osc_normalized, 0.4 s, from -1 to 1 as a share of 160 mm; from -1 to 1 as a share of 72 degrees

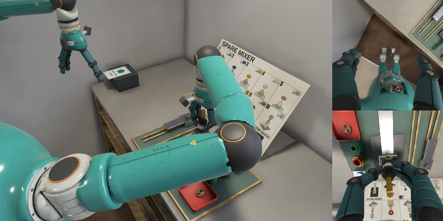R 507 -356 149, 0 0 -100, 56 83 0, 20, tips 0 -19 145, 12 18 147, -12 19 147. L 436 49 282, 0 0 -100, 0 -100 0, 126, tips 0 75 145, 12 -74 147, -12 -74 147. Base. Camera -107 -548 714, 69 37 -62, 45 -89 -3

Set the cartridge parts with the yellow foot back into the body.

[0.000, 0.001, -0.037, 0.000, 0.000, 0.000, 0.69, 0.000, -0.073, 0.025, 0.000, 0.056, 0.015, 0.000, 0.063, 0.019, 0.000, 0.000, 0.000, 0.000, 0.000, 0.000, -1.00, 0.000, 0.000, 0.000, 0.000, 0.000, 0.000, 0.000, 0.000, 0.000, 0.000, 0.000, 0.000]
